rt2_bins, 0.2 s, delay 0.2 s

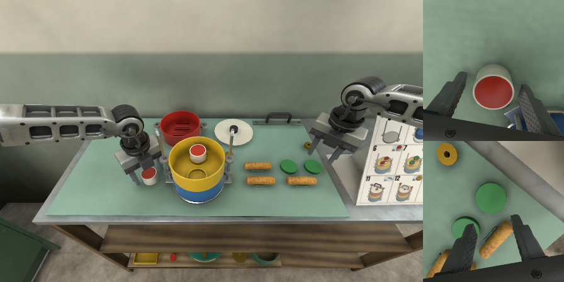R 469 -325 96, 1 0 -100, -64 -76 0, 45. L 441 191 40, 0 0 -100, 64 -77 0, 68. Base. Head 0 46. Camera 120 0 518, 69 0 -72, 0 -100 0

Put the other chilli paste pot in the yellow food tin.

0 128 128 128 128 128 128 150 128 128 128 128 128 128 167 128 128 128 128 128
